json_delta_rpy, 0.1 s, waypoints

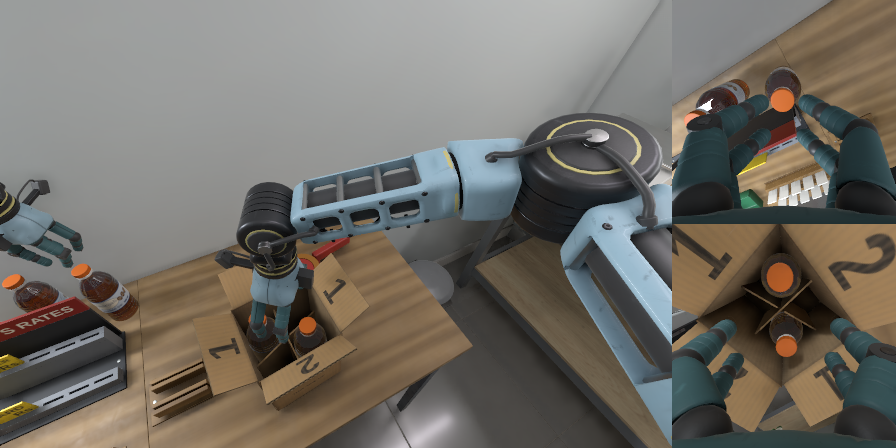R 372 94 273, 1 7 -100, 98 -20 0, 84, tips 18 -50 131, 19 49 131, -19 50 131, -19 -49 131. L 492 556 261, 11 0 -99, -6 -100 0, 26, tips 19 21 131, 19 -21 131, -19 -21 131, -19 21 131. Base. Head 0 48. Camera 133 3 751, 67 0 -74, 0 -100 0

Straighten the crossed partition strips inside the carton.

{"right": {"position": {"x": 0.0, "y": 10.0, "z": -80.0}, "rotation": {"roll": 0.1, "pitch": -0.3, "yaw": 2.4}, "thumb": {"thumb_x": 0.1, "thumb_y": -0.2, "thumb_z": 0.0}, "index": {"index_x": 0.0, "index_y": 0.4, "index_z": 0.0}, "middle": {"middle_x": 0.0, "middle_y": 0.7, "middle_z": -0.1}, "ring": {"ring_x": 0.0, "ring_y": -0.4, "ring_z": 0.0}}, "left": {"position": {"x": -0.1, "y": 0.1, "z": 0.0}, "grip": 0.22, "thumb": {"thumb_x": 0.0, "thumb_y": 0.2, "thumb_z": 0.1}, "index": {"index_x": 0.0, "index_y": 0.5, "index_z": -0.9}, "middle": {"middle_x": 0.0, "middle_y": 0.4, "middle_z": 0.1}, "ring": {"ring_x": 0.0, "ring_y": 0.1, "ring_z": -0.1}}, "base": {"forward": 0.1, "left": -0.1, "turn_left": 0.0}, "head": {"pan": -0.2, "tilt": -0.1}}
